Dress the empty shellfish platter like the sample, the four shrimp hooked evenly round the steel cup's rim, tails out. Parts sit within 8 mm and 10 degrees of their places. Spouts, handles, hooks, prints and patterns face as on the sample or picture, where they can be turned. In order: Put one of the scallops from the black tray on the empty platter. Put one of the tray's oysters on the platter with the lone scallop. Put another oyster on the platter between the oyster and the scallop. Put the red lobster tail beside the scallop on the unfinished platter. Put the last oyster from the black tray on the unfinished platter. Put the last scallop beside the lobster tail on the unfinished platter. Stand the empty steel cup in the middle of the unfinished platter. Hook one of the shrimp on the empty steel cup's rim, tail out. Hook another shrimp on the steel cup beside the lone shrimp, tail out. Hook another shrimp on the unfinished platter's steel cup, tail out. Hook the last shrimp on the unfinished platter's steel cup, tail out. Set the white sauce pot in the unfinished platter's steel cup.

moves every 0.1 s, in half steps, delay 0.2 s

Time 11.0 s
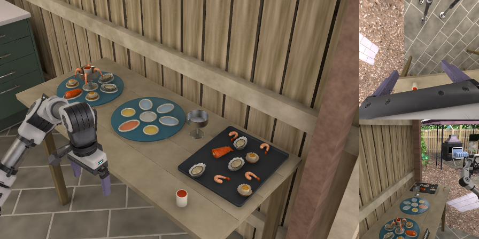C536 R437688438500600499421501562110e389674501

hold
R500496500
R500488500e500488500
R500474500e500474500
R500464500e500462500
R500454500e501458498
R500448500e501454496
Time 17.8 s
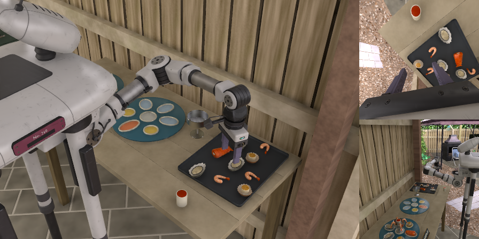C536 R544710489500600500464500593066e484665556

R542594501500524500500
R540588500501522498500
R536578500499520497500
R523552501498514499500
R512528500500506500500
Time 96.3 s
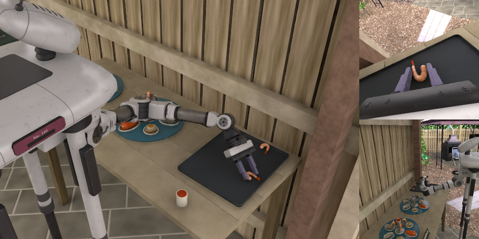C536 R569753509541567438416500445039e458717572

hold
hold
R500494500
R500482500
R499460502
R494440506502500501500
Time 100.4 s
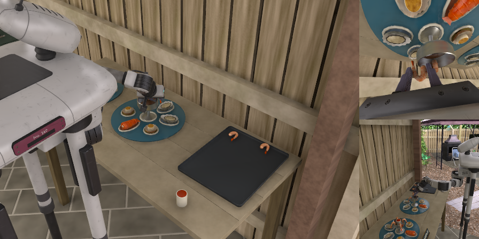C536 R475726607516573567401510513036e376666573

R503518499
R503516499
R500514500
R500510500500498500513
hold
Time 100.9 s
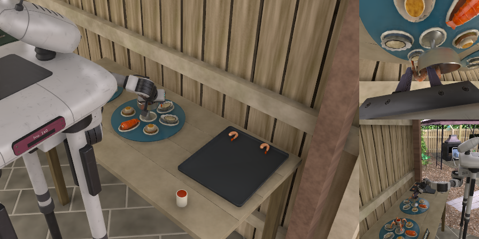C536 R476731607516573567401510513036e378668574

R500502500
hold
hold
hold
hold
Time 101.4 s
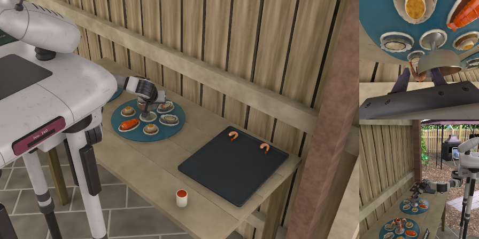C536 R476732607516573567401510513049e378669575

hold
R500492500
R500480500
R500462500
R500450500
R504458498500502500500
R513472494
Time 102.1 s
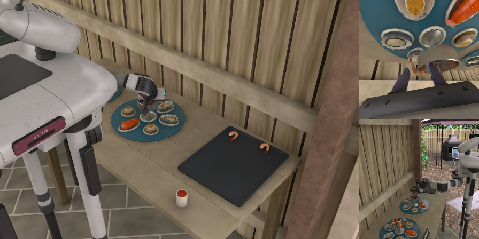C536 R476728607516573567401510513049e378667574

R537488484494504501500
R563498469488508504500
R584502459484510506500e584502536
R599504450484510506500e599506538
R606504447481512507500
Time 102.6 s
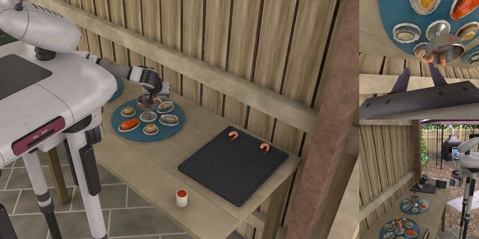C536 R483721604517576563402509516049e384662576

R608504448481514507500
R606506447481512507500
R607512446481512507500
R607520446483512508500
R606528447483512508500e614532498
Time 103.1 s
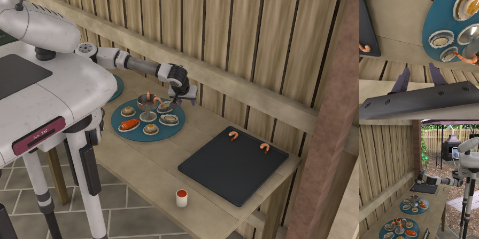C536 R515723588518588545404506526049e420664584

R604532446482512510500
R604534446482512510500
R606532447483512508500
R605534449483512508500
R603532448483512508500
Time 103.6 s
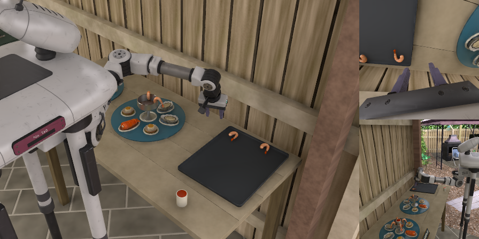C536 R541730575514595529406503535049e445671582

R604532446483512508500
R606532447485512509500
R604530451486510510500
R593526456487510508500
R582522463488508507500
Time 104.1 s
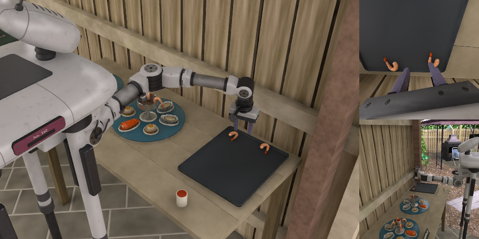C536 R570739560507599511411501545049e476680567

R560516474492506505500
R536510485496504502500
R517504497
R504500501500500500500
R501498503
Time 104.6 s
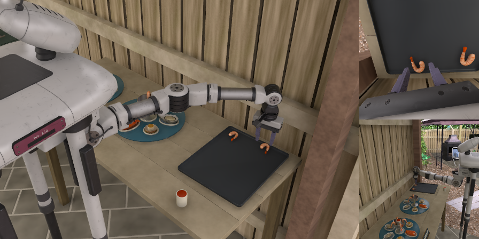C536 R589746550500600500414500551049e498686541

hold
hold
R500506500
R500516500500498500500
R499524502500496500500
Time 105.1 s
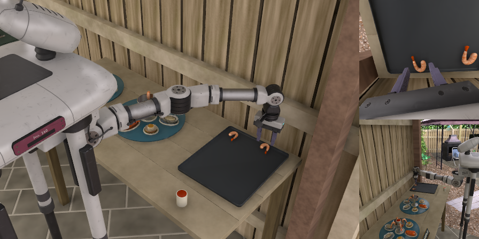C536 R589746550500600500414500551049e499686541

R501530503498496499500
R500530500
R500526500500498500497
R500520500500500500496
R500514500500500500500
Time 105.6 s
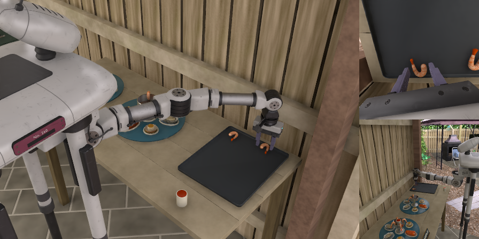C536 R589753550500600500413500549049e499689541

R500508500
R500504500
R500502500500500500497
R500500500
R500500500500500500497
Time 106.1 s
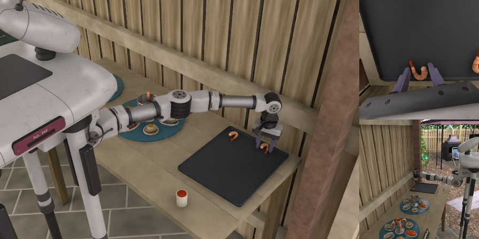C536 R589755550500600500413500548042e499691540

hold
R500500500500500500497
hold
hold
R498498499500492500500
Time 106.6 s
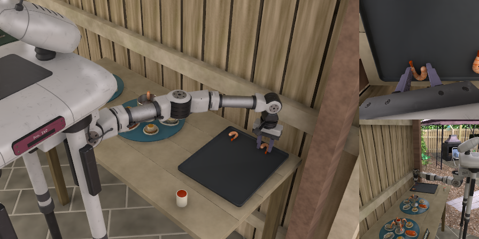C536 R589755550500600500412500548037e499691540

R497496498500480500500
R494496498500462500500
R492498497501446498500
R491500496501438498500
R489500495498436499500
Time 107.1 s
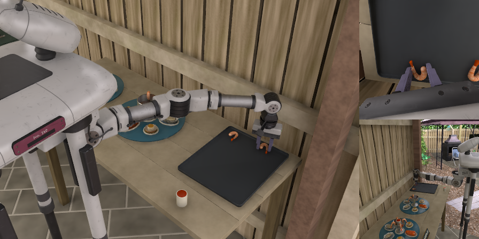C536 R588755550500600500404500529037e498690542

R489500495498434499500
R490500493500434500500
R492500495500434500500
R491500496498434499500
R489500495498436499500
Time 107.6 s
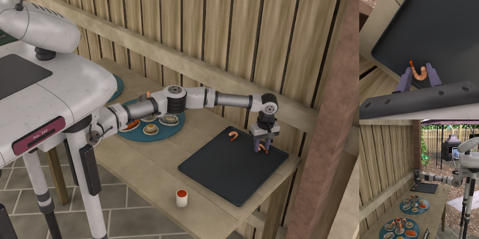C536 R585755549500600501405500469037e495690547

R489500495500436500500
R492500495500434500500
R492500495500434500500
R491500496498434499500
R489500495498434499500
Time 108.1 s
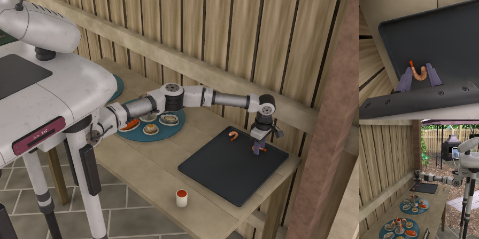C536 R583755547500600500441500419037e492689551

R489500495500434500500
R490500493500434500500e491508511
R491500496500434500500e492506509
R491500496500434500500
R490500493500436500500
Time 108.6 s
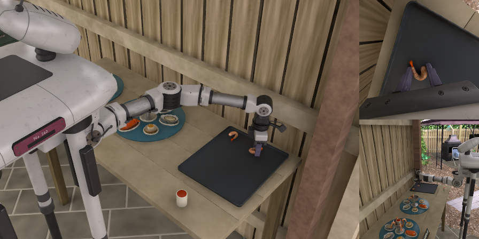C536 R580755546500600500499500400037e490690554

R489504495500436500500
R491500496500434500500
R491500496500434500500
R489500495500436500500
R489502495500440500500
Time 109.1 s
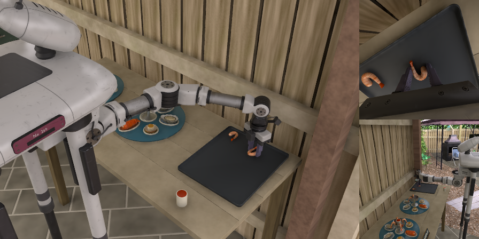C536 R577755545500600500558500418037e488690556

R493502496500456500500
R497504498501472498512
hold
R500502500500496500500
hold
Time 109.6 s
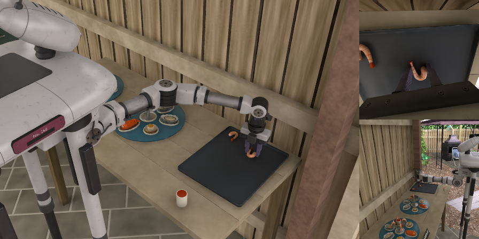C536 R575755544500600501586500449036e486689558

R500502500
hold
hold
R500500500
hold
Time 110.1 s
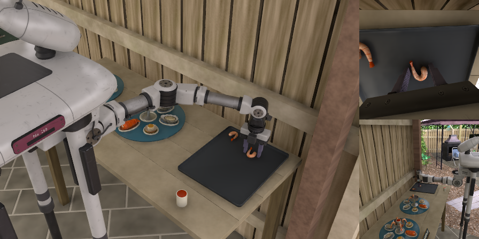C536 R575755544500600501586500449049e486690558

hold
R500494500
R500484500
R500470500
R500460500501502498500
R499466502512504493500
R499478502523504486500
R499490502534506477500
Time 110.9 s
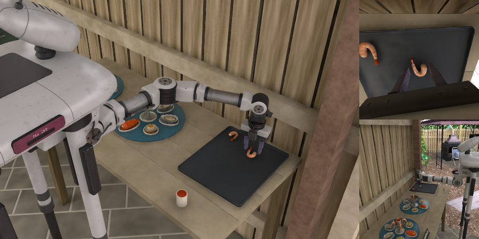C536 R575749544501600501586500449049e486687559

R499494502543508471500
R498496499548510467500
R499494497549510465500
R499494497547510464500
R498492499547510464500
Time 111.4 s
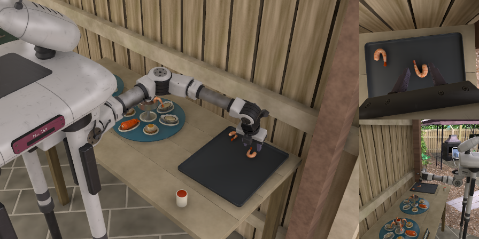C536 R575746544527589538582500442049e480677563

R499490497543510466500
R501490496539508470500
R501492496526506479500
R499496497513504487500
R499498502506500494500
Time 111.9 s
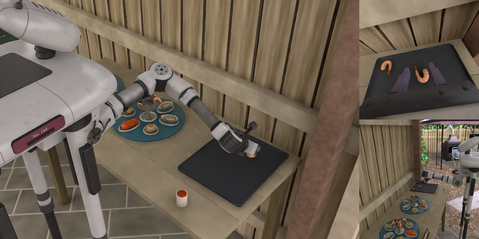C536 R575743543552558563577500436049e482674562

hold
hold
hold
R503508499
R503518499
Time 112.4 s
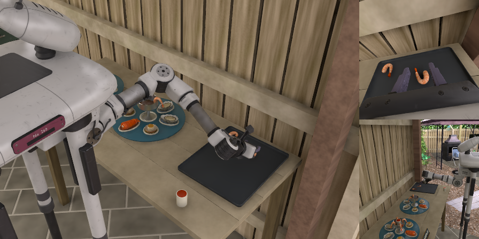C536 R575743543556550566576499435049e482675561

R503526499
R503528499502500501500
R502526501
R502524501500500500497
R500518500500500500496
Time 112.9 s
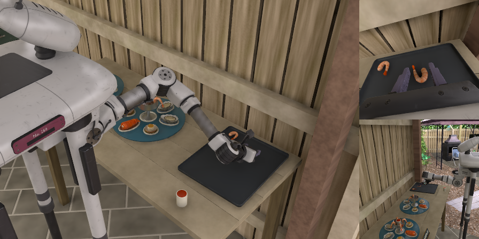C536 R576749543556550566576500435049e484679560

R500512500
R500506500
R500502500500500500497
hold
R500500500500500500497
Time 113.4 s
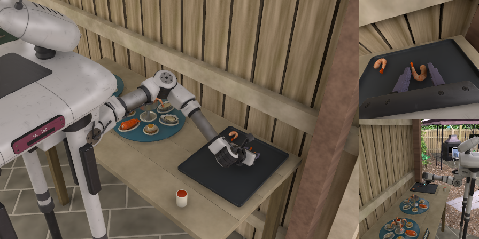C536 R576752543556550566576500436041e484681560

hold
R500500500500500500497
hold
hold
hold
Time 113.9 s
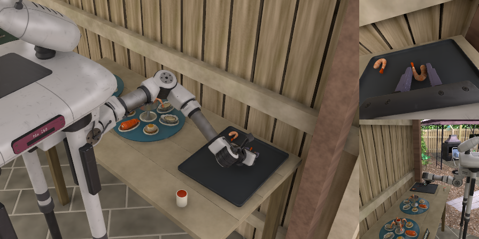C536 R576752543556550566576500436036e484681560

R500492500
R500482500
R497460501e494470501
R495440504497500501500e487456506
R479430515492496505500
R456428527486494510500
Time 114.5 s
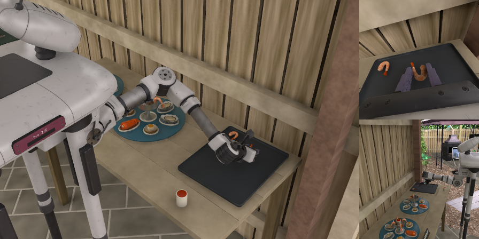C536 R575746543556550566576500435036e484678560

R432428542479490515500
R413430553474488519500
R403430556471488519500
R403430556468486520500e386482554
R403432556466486519500e387500548
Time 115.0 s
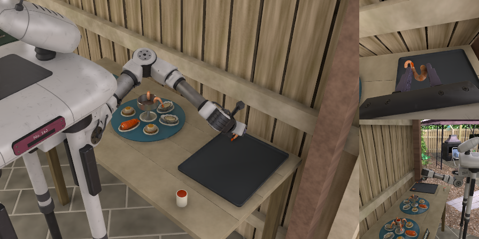C536 R556724555542570558582498442036e460660573

R402440558466488519500
R401456557467488517500
R402476555466486516500
R405494555466488516500
R403502556466488516500
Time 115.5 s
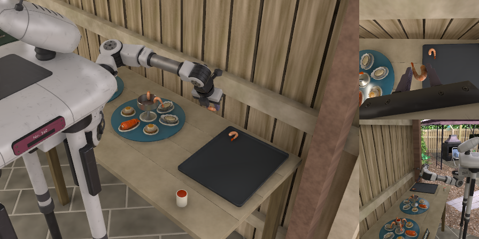C536 R532711568526588539587495452036e436659581

R403504554465488513500
R403502554465488513500e416518500
R406502553465488513500
R406502553466490511500
R406502553465490510500
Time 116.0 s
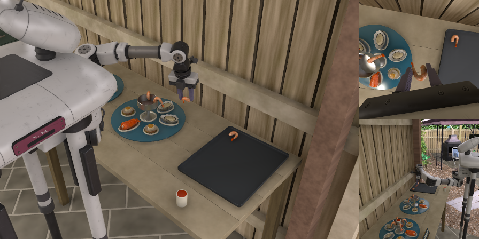C536 R505711583512599509593493463036e411665584

R406500553463490509500
R407500551464490508500e453514491
R407500551466490509500e457492486
R407502551464490508500e466470483
R408508553465490506500e475470484
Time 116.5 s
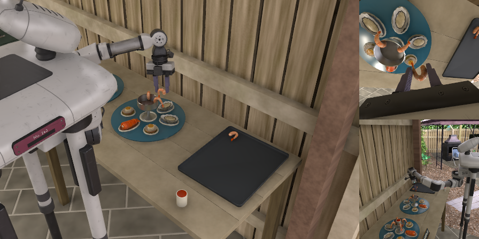C536 R479711597504597476596489475036e394671581

R413522549468492505500e485484490
R425536542472494503500e493508500
R450544529482494502500e498514503
R473544516489496502500e503504502
R490530505e504496501
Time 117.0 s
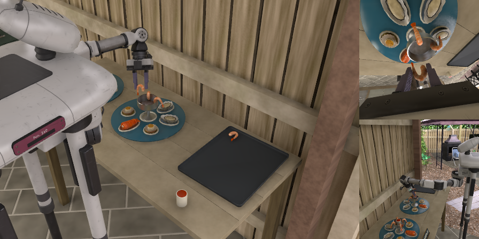C536 R457717610504586449598487486036e387667578

R497516501e502500501
R500506500
hold
hold
R501508498
R501516498503502499500
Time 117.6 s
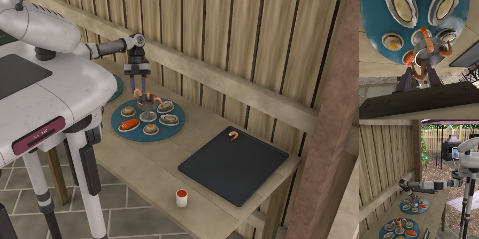C536 R455722611504584446598488487036e388668579

R499522497504502498500
R499522497
R498522499501500498500
R500522500
R500520500
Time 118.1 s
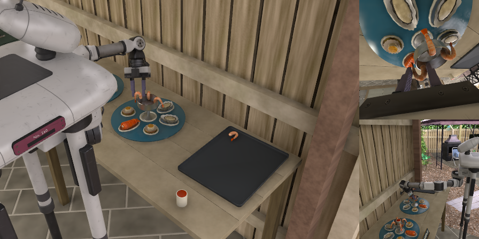C536 R455727610504585447598487486036e387670579

R500516500
R497514501
R497510501500500500513
hold
R500502500
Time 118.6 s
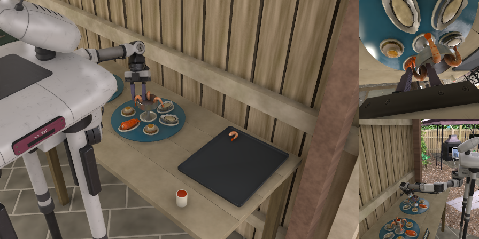C536 R454732610504585448598486486036e386672579

hold
hold
hold
hold
hold
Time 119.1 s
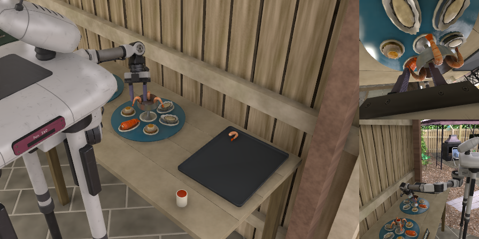C536 R454732610504585448598486486049e386672579

hold
hold
R500492500
R497480501
R494460501
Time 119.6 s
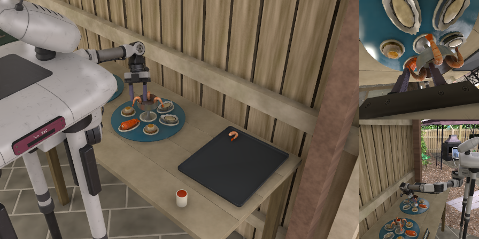C536 R454732610504585448598486486049e386672579

R492442502
R493432500500502500500
R497436498503508499500
R512456493503520499500
R528478487504536501500
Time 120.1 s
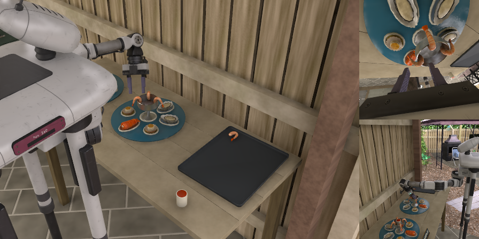C536 R453720611504585448598486485049e386666578

R543492485507550500500
R553498482508558498500
R556502479508562498500
R556502479508562498500
R557502482508560495500e560472503
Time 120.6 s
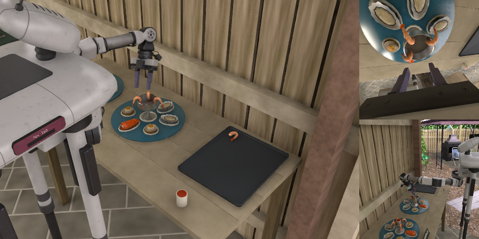C536 R461714607487588455586487451049e396663580

R557502482506560494500e558468499
R559500483507562493500
R560502482507562493500
R561502483504562493500
R561500483503562492500
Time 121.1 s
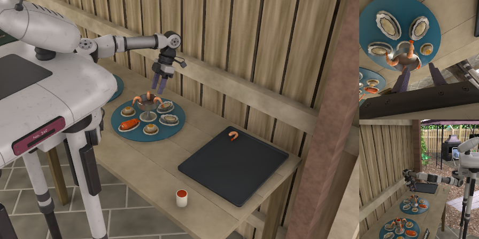C536 R479715602469592478538490408049e414658582

R562500481504562491500
R564500482502562489500
R565502480501562491500
R565502480498560492500
R565500480498560492500
